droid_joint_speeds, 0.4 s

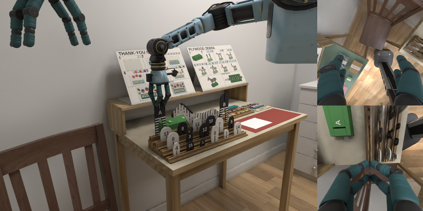R joints 91 32 -112 86 -88 69 85, 513 -149 199, 0 0 -100, -85 52 0, 0, tips 19 -9 132, 19 8 130, -19 8 130, -19 -8 130. L joints 120 57 -107 89 -74 99 -59, 497 320 447, 0 0 -100, 0 -100 0, 112, tips 19 66 131, 19 -66 131, -19 -66 131, -19 66 131. Torso joints 846. Base. Camera 107 634 427, 45 -85 -26, -89 -45 -4

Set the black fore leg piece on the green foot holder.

[0.15, 0.09, 0.08, 0.10, 0.08, 0.15, -0.20, 1.00, 0.000, 0.000, 0.000, 0.000, 0.000, 0.000, 0.000, 0.000, 0.000, 0.000, 0.000, 0.000, 0.00, 0.00, 0.00, 0.00, 0.00, 0.00, 0.00, 0.00, 0.000, 0.000, 0.000, 0.000, 0.000, 0.000, 0.000, 0.000, 0.000, 0.000, 0.000, 0.000, 0.000, 0.000, 0.000, 0.000]
